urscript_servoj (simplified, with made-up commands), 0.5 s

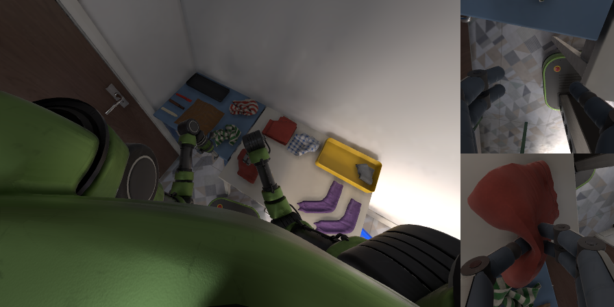R joints -38 1 109 -22 -97 -123, 390 13 904, -24 10 -97, -88 39 26, 3, tips 0 -12 143, 12 8 146, -12 9 147. L joints 16 -10 111 38 -115 76, 372 244 861, 0 2 -100, -18 -98 -2, 75, tips 0 47 146, 12 -45 146, -12 -45 147. Torso joints 689. Base. Camera 88 19 1670, 37 12 -92, 31 -95 0
right: servoj([-0.6719, 0.0257, 1.8951, -0.3892, -1.6964, -2.1472])
right: rq_move(248)
right: set_thumb([0.000, -0.012, 0.143])
right: set_index([0.012, 0.008, 0.146])
right: set_middle([-0.012, 0.009, 0.147])
left: servoj([0.2848, -0.1740, 1.9443, 0.6714, -2.0154, 1.3258])
left: rq_move(104)
left: set_thumb([0.000, 0.047, 0.146])
left: set_index([0.012, -0.045, 0.146])
left: set_middle([-0.012, -0.045, 0.147])
set_torso([0.689])
set_base([0.000, 0.000, 0.0000])

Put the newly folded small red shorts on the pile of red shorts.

right: servoj([-0.6654, 0.0814, 1.9292, -0.4850, -1.7874, -2.0147])
right: rq_move(255)
right: set_thumb([0.000, 0.014, 0.129])
right: set_index([0.012, -0.015, 0.133])
right: set_middle([-0.012, -0.016, 0.133])
left: rq_move(102)
left: set_middle([-0.012, -0.046, 0.147])
